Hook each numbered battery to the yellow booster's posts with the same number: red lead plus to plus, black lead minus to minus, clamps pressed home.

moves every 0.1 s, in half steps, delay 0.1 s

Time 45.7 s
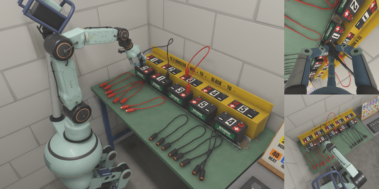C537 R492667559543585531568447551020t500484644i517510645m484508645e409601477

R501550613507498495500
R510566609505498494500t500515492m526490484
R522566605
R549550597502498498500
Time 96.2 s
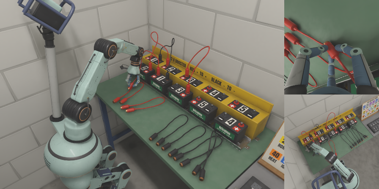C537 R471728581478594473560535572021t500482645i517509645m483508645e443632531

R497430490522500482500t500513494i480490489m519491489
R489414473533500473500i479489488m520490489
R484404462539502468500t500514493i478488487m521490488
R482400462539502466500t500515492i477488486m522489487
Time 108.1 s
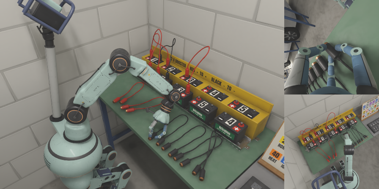C537 R505733458454576455554565553027t500477647i518509645m481509646e468629489

hold
hold
R504484502504500496500
R505466509509500491500
R498450524518500480500i495497498m507496497
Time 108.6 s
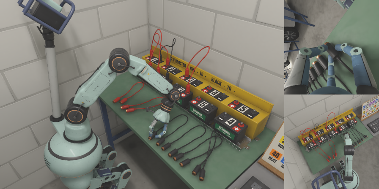C537 R506728460458580458557559556024t500480646i518509646m481509646e465626488

R486444545527502472500t500505498i494496497m508495496
R465452571531504469500i492496496m509494495
R447464593531506469500t500506498i491495496m510493495
R436474602527506472500t500507497i490495495m511493495
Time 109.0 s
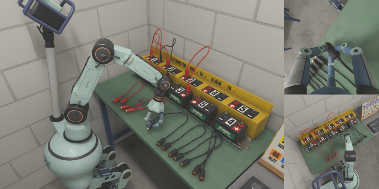C537 R499720475475594476569534564023t500480646i518508645m482508645e443612489

R434482606522506478500t500508497i489494495m512493494
R432488606518504484500t500509496i488494494m513493493
R430490606515504485500i487494494m514493493
R426492605513502489500t500510496i486493493m516493492
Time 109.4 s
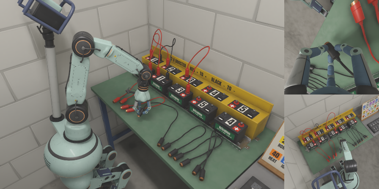C537 R485717498490599489575515565022t500481646i517508645m482507645e423604489

R424494603511502491500i485493492m517492491
R426496603511502491500t500511495i485492491m518492490
R428496604511502493500i483491491m519492490
R428496604509502493500t500512494i483491490m520491489
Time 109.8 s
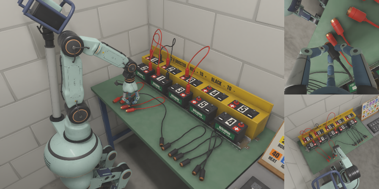C537 R469716521497600496576504565021t500482645i517508645m482507645e413602484

R428496604509502493500i482491489m521491488
R429496608511502491500t500513494i481490489m522491488
R435496608511502489500i480490488m523490486
R443492613513502485500t500514493i479490487m525490485
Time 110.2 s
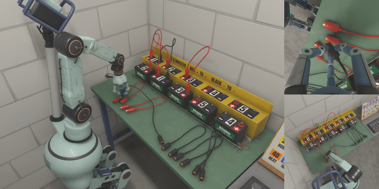C537 R455715545506600503577494563020t500483645i516507645m482507645e414602482

R451490616518502482500t500515493i478489487
R473486618525504474500i477489486m526490484
R492480620527504468500t500516492i476488485m527489483
R515474620529502467500m528489483
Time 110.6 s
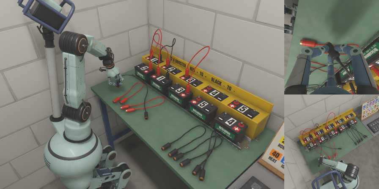C537 R449711571525595518575470558020t500484645i516507645m482507645e418603489

R535470616527502468500
R554464606523500474500i475489484
R569458601516500479500
R577456594511500487500
